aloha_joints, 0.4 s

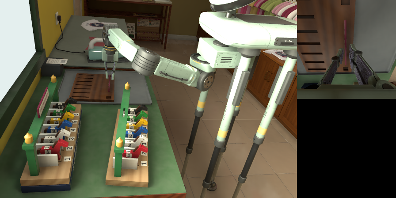R joints -28 111 84 103 68 91 19, 654 -218 928, 0 1 -100, -100 10 0, 17. Torso joints 603. Base. Camera 756 1028 1524, -23 -83 -50, -97 20 10
[-0.480, 1.934, 1.461, 1.794, 1.194, 1.597, 0.333, 0.14, 0.603, 0.000, 0.000, 0.000]

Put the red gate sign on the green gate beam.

[-0.463, 1.929, 1.471, 1.786, 1.205, 1.585, 0.323, 0.14, 0.603, 0.000, 0.000, 0.000]
